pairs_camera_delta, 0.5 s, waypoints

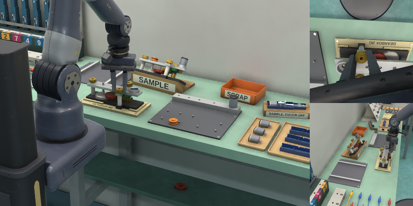R -121 -51 1765, -2 91 42, -99 -6 10, 25. Base. Camera 782, 1 -91 -42

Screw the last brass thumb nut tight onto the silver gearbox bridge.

position x=+0 y=+1 z=+0 rotation rx=+0.1 ry=-11.1 rz=-5.2 grip=-25 | base forward=+0 left=+0 turn_left=+0.0
